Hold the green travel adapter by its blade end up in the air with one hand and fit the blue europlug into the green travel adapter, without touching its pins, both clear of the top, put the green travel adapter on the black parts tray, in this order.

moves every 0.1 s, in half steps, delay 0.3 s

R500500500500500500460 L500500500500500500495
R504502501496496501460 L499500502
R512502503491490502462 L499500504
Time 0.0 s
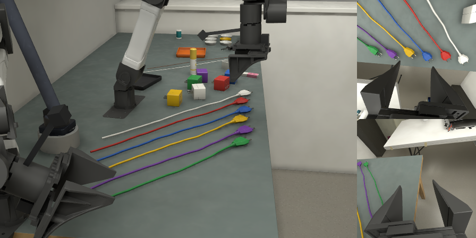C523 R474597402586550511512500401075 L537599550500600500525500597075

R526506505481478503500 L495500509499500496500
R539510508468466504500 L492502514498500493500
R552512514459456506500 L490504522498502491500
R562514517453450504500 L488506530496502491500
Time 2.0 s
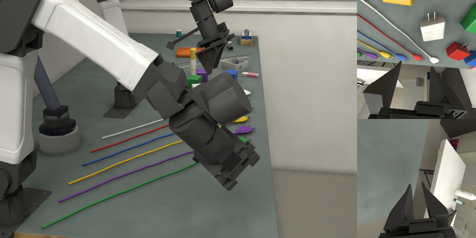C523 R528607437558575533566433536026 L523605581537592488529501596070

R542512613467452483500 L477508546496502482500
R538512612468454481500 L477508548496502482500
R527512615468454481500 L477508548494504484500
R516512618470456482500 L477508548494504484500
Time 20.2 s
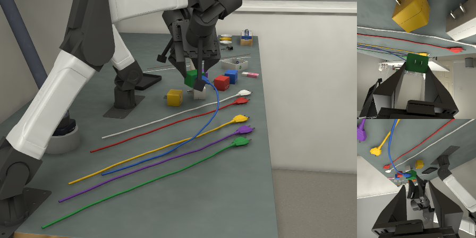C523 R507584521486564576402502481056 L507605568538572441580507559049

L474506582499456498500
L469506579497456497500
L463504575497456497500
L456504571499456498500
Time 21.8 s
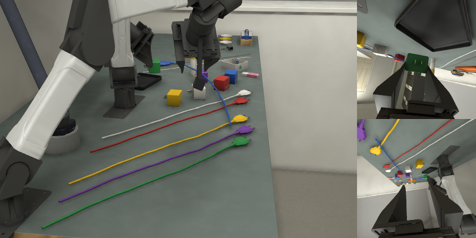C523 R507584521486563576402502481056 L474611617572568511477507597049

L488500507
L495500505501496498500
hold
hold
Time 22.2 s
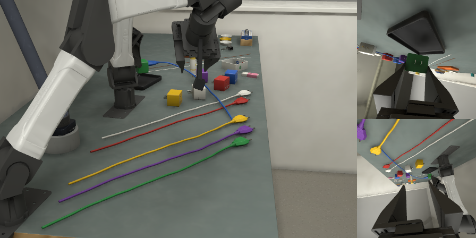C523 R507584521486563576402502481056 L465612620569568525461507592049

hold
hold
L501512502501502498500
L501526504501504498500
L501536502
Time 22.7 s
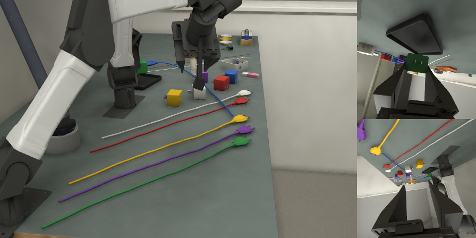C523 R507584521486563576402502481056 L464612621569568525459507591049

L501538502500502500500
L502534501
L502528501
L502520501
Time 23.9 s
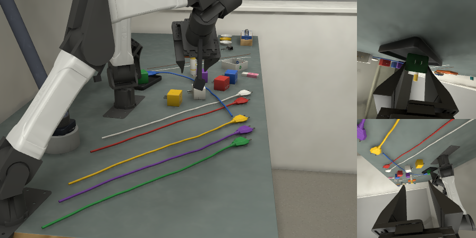C523 R507584521486563576402502481056 L464622621570567524461507592049

L493490496
L485476494
L468458489498500508500
L453444483496500515500
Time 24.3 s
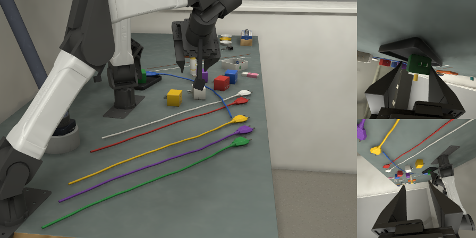C523 R507584521486563576402502481056 L464622621571567524461508592066

L445442481492500521500
L447450480492500523500
L459464485493500519500
L472476490496500514500
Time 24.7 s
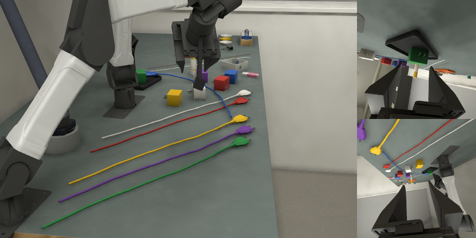C523 R507584521486563576402502481056 L458614619567571523461507592066

L485488496
hold
L498498499
hold
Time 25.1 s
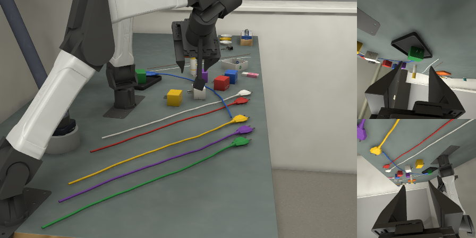C523 R507584521486563576402502481056 L451607617559579520460506591066

hold
hold
hold
hold
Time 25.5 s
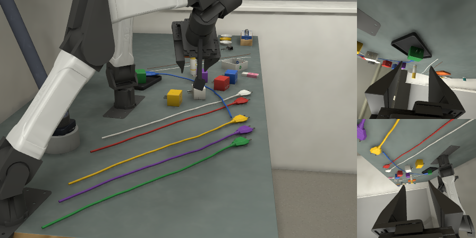C523 R507584521486563576402502481056 L451607617558579520460506591066

hold
hold
hold
hold
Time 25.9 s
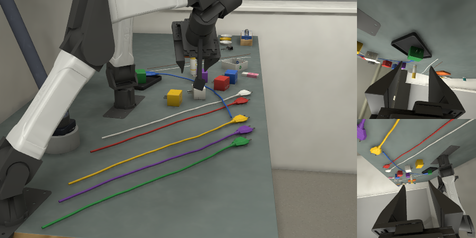C523 R507584521486563576402502481056 L451607617558579520460506591066

done
